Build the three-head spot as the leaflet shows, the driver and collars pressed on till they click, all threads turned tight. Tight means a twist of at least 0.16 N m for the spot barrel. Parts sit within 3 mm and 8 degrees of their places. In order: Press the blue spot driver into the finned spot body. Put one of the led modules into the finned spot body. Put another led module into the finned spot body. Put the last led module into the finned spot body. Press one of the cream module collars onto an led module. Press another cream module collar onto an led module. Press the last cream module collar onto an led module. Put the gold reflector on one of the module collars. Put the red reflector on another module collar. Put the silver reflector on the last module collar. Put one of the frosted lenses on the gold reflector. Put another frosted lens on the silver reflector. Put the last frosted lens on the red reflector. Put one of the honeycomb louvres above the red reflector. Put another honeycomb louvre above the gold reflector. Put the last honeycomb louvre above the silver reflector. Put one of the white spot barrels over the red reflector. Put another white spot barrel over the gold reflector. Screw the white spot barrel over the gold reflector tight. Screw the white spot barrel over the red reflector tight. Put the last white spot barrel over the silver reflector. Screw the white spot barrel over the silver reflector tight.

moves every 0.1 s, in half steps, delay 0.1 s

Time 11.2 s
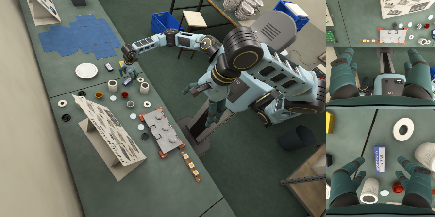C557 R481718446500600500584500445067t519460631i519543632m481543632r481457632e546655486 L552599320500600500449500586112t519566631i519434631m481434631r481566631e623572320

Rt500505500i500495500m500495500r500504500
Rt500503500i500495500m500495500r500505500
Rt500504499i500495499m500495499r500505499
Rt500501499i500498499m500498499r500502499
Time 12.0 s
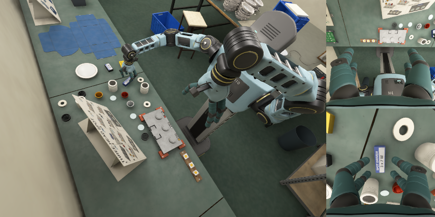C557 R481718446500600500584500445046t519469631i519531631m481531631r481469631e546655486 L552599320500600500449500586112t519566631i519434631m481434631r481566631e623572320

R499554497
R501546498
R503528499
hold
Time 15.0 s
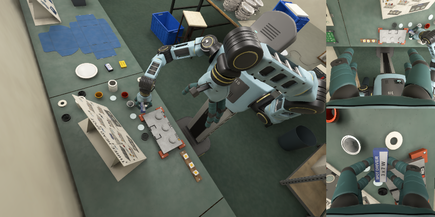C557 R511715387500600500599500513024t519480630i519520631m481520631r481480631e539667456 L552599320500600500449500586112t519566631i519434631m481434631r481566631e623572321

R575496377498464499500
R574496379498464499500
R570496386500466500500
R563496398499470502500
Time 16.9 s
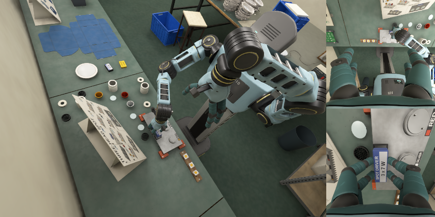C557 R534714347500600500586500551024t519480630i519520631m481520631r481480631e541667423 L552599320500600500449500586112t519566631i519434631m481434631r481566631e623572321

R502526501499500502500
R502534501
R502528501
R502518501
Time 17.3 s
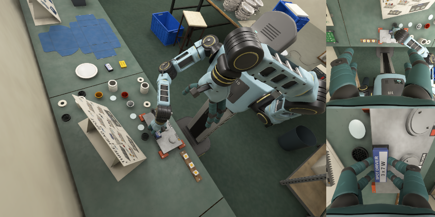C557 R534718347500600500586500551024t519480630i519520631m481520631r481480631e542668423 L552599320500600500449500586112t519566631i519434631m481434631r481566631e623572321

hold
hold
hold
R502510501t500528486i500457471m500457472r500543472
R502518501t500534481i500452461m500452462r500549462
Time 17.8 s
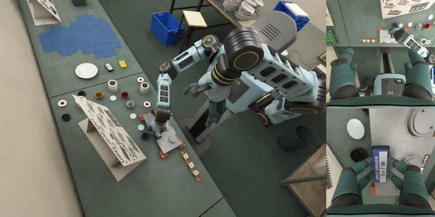C557 R534720347500600500586500551024t519480631i519520631m481520631r481480631e542669423 L552599320500600500449500586112t519566631i519434631m481434631r481566631e623572321

R502526501t500534480i500451460m500451460r500549460
R502534501t500534480
Rt500535478i500452461m500452461
hold
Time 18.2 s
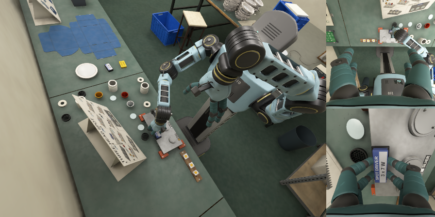C557 R534721347499600499586501551022t519480630i519519630m481519630r481480631e543669423 L553598321500600500449500586112t519566631i519434631m481434631r481566631e623572320

hold
hold
hold
R503520499e510512499
R503508499
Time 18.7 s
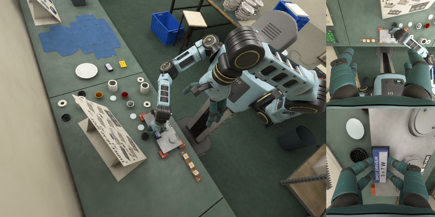C557 R534721347500600499586501551022t519481629i519519630m481519630r481480630e543669423 L553599321500600500449500586112t519566631i519434631m481434631r481566631e623572320

R503500499
R503494499
R503492499
hold
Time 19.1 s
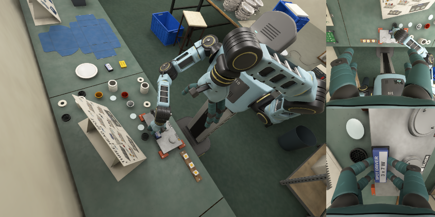C557 R534720347500600500586500551022t519481629i519519630m481519630r481480630e543670423 L552599320500600500449500586112t519566631i519434631m481434631r481566631e623572321

hold
hold
hold
hold
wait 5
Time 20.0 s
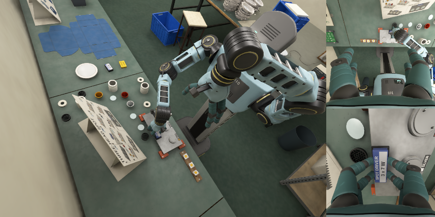C557 R534720347500600499586500551022t519480629i519519630m481519630r481480630e543670424 L552599320500600500449500586112t519566631i519434631m481434631r481566631e624572321

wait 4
Le490514482
Le487520471
Le484526465
hold
R502494501
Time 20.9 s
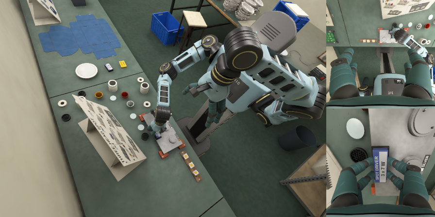C557 R534720347500600499586500551022t519481629i519519630m481519630r481480630e543670424 L552599320500600500449500586112t519566631i519434631m481434631r481566631e623574317

hold
hold
Rt500526488i500462477m500462477r500539477 L512526500500494500500t500493500i500507500m500507500r500493500
Rt500508498i500487496m500487496r500513496 L520556498500488500500t500488500i500512500m500512500r500488500
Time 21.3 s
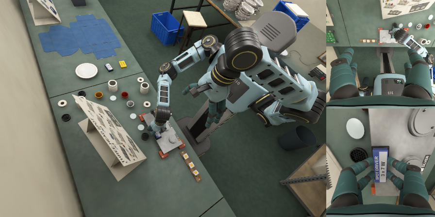C557 R534720347500600499586500551022t519480629i519519630m481519630r481480630e543670424 L552599320500600500449500586112t519566631i519434631m481434631r481566631e622575316

Rt500499500i500501500m500501500r500499500 L529592494500480500500t500488500i500512500m500512500r500488500
R502490501t500497500i500503500m500503500r500497500 L535614493500476500500t500489500i500511500m500511500r500489500
R498468503t500495500i500506500m500506500r500494500 L536626494500472500500t500489500i500511500m500511500r500489500
R489446514t500490501i500510500m500510500r500490500 L538630495500472500500t500489495i500511497m500511497r500489497e541528438
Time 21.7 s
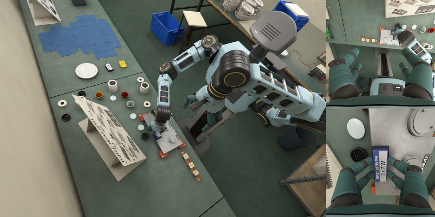C557 R534720347500600499586500551028t519478630i519522631m481522631r481478631e543669424 L555612319501600500441500581090t519553631i519446631m481446631r481554631e629575308

R459446541t500492501 L538632495502472501500t500489489i500511492m500511492r500489492e532536438
R429464569i500506500m500506500r500495500 L537632496502474501500t500483482i500513486m500513486r500487486e527540442
R405480590i500502500m500502500 L537632496500476500500t500486485i500516483m500516483r500484483e520548442
R395486599 L536630498500476500500t500489489i500513486m500513486r500487486
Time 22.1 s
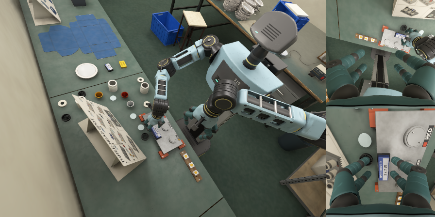C557 R526712354499600499586501551045t519469631i519531631m481531631r481469631e540667428 L562637317500600500428500569055t519533618i519462623m481462623r481538623e635580298

R398486598 L536630498500476500500t500491494i500510490m500510490r500490490
R406484588 L537630496500476500500t500492497i500508494m500508494r500492494e507550457
R425484572 L539630497500476500500t500491498i500508496m500508496r500492496e502562453
R445486554 L538632495500476500500t500496499i500506499m500506499r500494499e501572452
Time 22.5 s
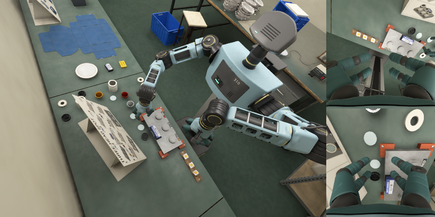C557 R511710368500600499586500551046t519469631i519531631m481531631r481469631e535664441 L567656317500600500420500559032t519523610i519474611m481474611r481526611e638588290

R470492531 L538632495499474502500t500491495i500509494m500509494r500491494e500578453
R486496515 L538632495499474502500t500499500i500504500m500504500r500496500e499582458
L540630496499474502500t500493496i500510494m500510494r500490494e504592458
L541630497502472501500t500502502i500499502m500499502r500501502e504592465
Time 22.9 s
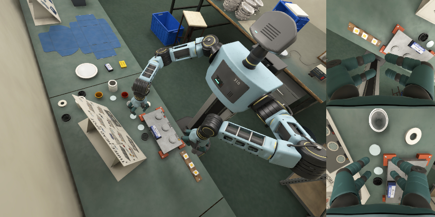C557 R504708375500600499586501551046t519469631i519531631m481531631r481469631e534662445 L574682316500600500411500545016t519515608i519483607m481483607r481517607e638600283

L541630494502472501500i500499502m500499502r500501502e506596471
L538628495500474500500e507586476
L533624496499478502500t500502501e503584483
L524614498499484502500e496572491
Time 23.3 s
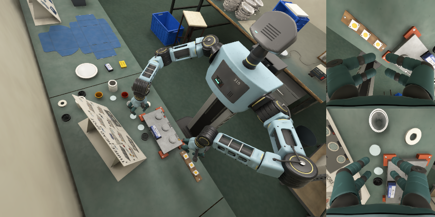C557 R504708375500600499586501551046t519469631i519531631m481531631r481469631e534662445 L579701315500600500405500532016t519516609i519484609m481484609r481517609e639616277

L516594500499490502500
L509570501
L506540501
hold
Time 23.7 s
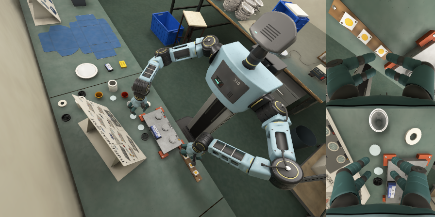C557 R504708375500600500586501551046t519469631i519531631m481531631r481469631e534662445 L582719314500600500403500525018t519517609i519483609m481483609r481517609e637626276

hold
hold
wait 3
L502498501500498500500
hold
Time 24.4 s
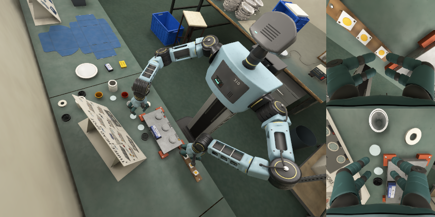C557 R504708375500600500586500551046t519469631i519531631m481531631r481469631e534662445 L583720314500600500403500525018t519517609i519483609m481483609r481517609e637627276

hold
hold
L499514502500502500500e496516500
Re501498498 L496532500e495532501
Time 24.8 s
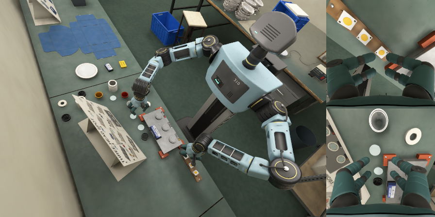C557 R504708375500600500586501551046t519469631i519531631m481531631r481469631e534662445 L583720314500600500403500524018t519517609i519483609m481483609r481517609e637627276

L497546498
L498550499
L502544501
L502536501
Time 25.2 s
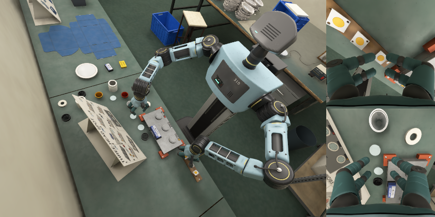C557 R504708375500600500586501551046t519469631i519531631m481531631r481469631e534662445 L582728314500600500403500525018t519517609i519483609m481483609r481517609e636632277

L502522501
L502510501
hold
hold
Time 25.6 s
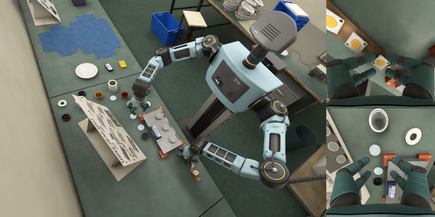C557 R504708375500600500586501551046t519469631i519531631m481531631r481469631e534662445 L582732314500600500403500525018t519517609i519483609m481483609r481517609e634634277

L502500501
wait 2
Lt500495500i500505500m500505500r500495500
hold
Lt500495500i500505500m500505500r500495500
Lt500495500i500505500m500505500r500495500
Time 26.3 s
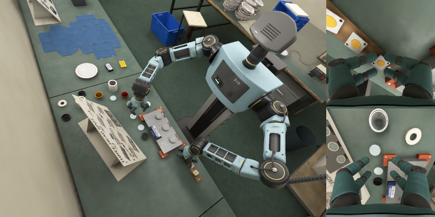C557 R504708375500600500586500551046t519469631i519531631m481531631r481469631e534662445 L582732314500600500403500525010t519513609i519487609m481487609r481513609e634635277

Lt500495500i500505500m500505500r500495500
Lt500495500i500505500m500505500r500495500
Lt500495500i500505500m500505500r500495500
Lt500499500i500501499m500501499r500499499
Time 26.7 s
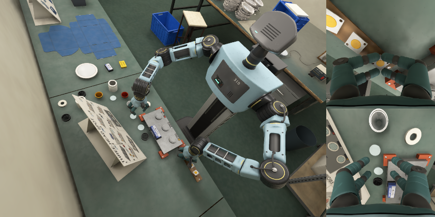C557 R504708375500600500586501551046t519469631i519531631m481531631r481469631e534662445 L582732314500600500403500525001t519508609i519491610m481491610r481509610e634635277

Lt500499498i500503497m500503497r500497497
Lt500497497i500506496m500506496r500494496
L502498501
L502490501i500505497
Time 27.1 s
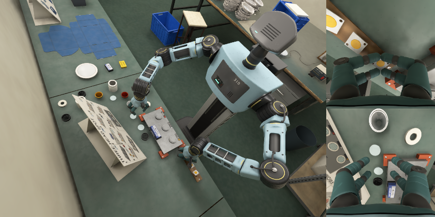C557 R504708375500600500586500551046t519469631i519531631m481531631r481469631e534662445 L582732314500600500403500525000t519508609i519492609m481492609r481508609e634635277

L501482503
L500472504
L494464510
L480460526
